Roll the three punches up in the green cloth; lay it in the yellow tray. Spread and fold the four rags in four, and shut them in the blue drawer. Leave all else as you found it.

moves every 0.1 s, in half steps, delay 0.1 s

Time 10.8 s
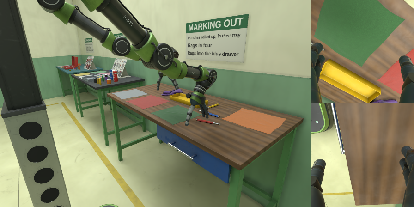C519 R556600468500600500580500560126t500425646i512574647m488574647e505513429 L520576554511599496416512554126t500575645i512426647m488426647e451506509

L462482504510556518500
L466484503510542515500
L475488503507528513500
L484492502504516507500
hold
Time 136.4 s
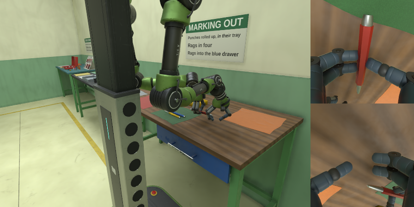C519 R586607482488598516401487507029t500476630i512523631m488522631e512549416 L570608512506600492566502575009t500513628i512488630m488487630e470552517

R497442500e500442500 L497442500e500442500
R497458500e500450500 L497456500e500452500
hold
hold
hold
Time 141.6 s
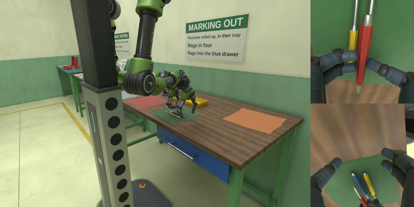C519 R546604503498600502409499458061t500459646i512537646m488538646e487537420 L532612543506599491579500561009t500513628i512488630m488487630e428543539

Rt500512500i500489500m500489500 L486510509
R490502499499492499500t500505500i500495500m500495500
Rt500506500i500496500m500496500 L496500502
R497500500t500504499
Rt500502500i500499500 L497498500
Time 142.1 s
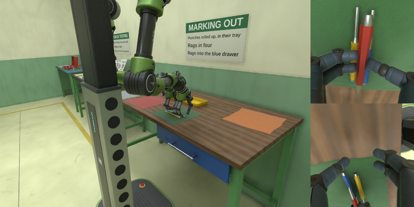C519 R544605503500600500413500451038t500471646i512526646m488526646e488536419 L529614545507599491581500559009t500513628i512488630m488487630e426543539

Rt500504499i500498500m500497500 Lt500489494m500512493
Rt500501500i500500501m500499500
Ri500500501 L499502499
Ri500501500m500501500 L500508497
L503512497
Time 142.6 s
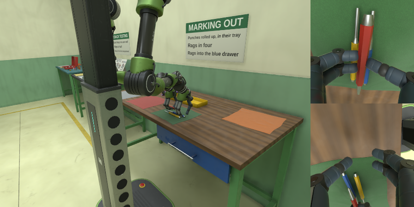C519 R543605503500600500413500451033t500474645i512525647m488524646e488536419 L529614545507599491581500559008t500514629i512489629m488488629e426543539

L503514497m500509496
L503512497500498500500t500487492i500507497
L500512497
L500512497
L500512497
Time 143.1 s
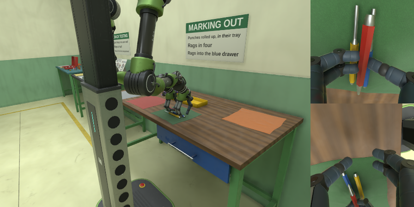C519 R543605503500600500413500451034t500474645i512525647m488525646e488536419 L530617544506599492580500560008t500514630i512489628m488489628e428543539

L501508499
L500508500
hold
L497506500
L499506499t500486491i500507498m500508498
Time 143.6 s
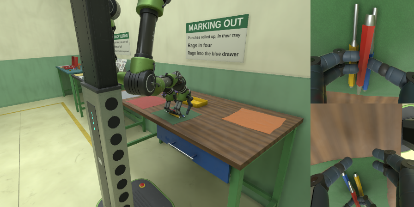C519 R543605503500600500413500451034t500474645i512525647m488525646e488536419 L530619544506599491580500560008t500514630i512489628m488489628e428543539

L499506499
L499506499
L499498499
hold
hold
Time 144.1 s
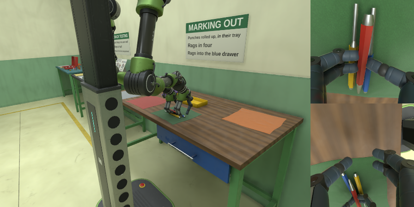C519 R543605503500600500413500451034t500474645i512525647m488525646e488536419 L530620544507599492580500560008t500513629i512489629m488488630e428543539

Lt500488492i500508496m500509495
hold
hold
hold
Lt500490494i500506497m500507497
